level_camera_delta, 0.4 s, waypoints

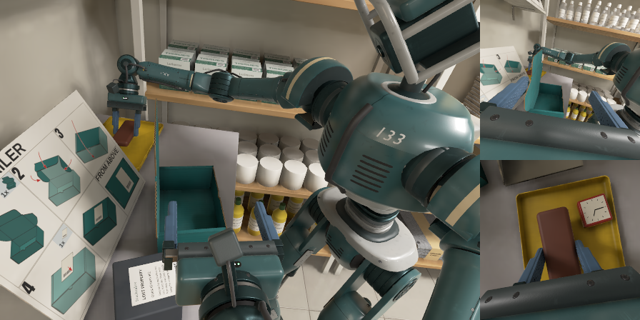R -304 538 846, 1 90 -44, -100 1 0, 54. L 9 299 291, -17 7 98, 99 4 17, 110. Base. Camera 590, 8 58 81, 99 -13 0

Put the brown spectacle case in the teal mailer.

R569367426464497494490 L500500500
